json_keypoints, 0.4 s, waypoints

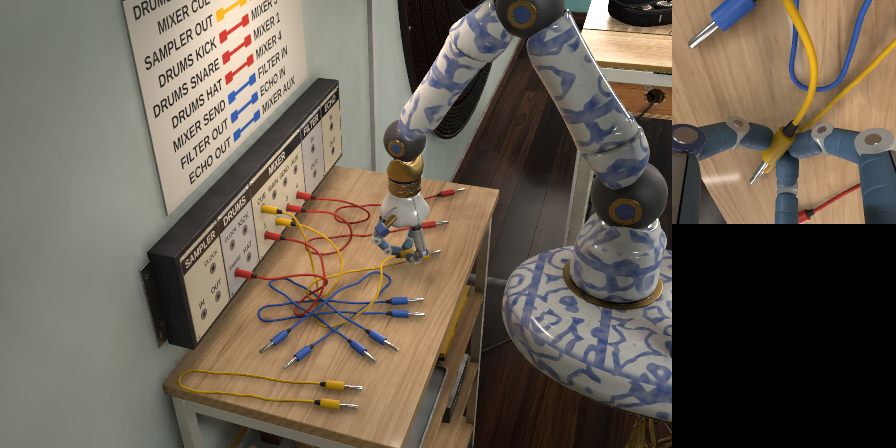R 436 -29 37, 0 0 -100, 78 -63 0, 11, tips 0 -18 134, 8 8 131, -8 8 131. Base. Camera 90 1079 896, 33 -76 -56, -93 -37 -5
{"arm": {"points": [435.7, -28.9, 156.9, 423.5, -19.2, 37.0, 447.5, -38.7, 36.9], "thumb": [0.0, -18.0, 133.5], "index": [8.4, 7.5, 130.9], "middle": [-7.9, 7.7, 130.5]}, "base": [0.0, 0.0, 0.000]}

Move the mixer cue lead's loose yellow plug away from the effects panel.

{"arm": {"points": [409.0, -12.6, 133.2, 402.7, -4.9, 13.2, 415.5, -20.3, 13.2], "thumb": [0.0, -13.8, 131.3], "index": [8.7, 5.1, 130.5], "middle": [-8.4, 5.4, 130.4]}, "base": [0.2, 0.0, 0.000]}
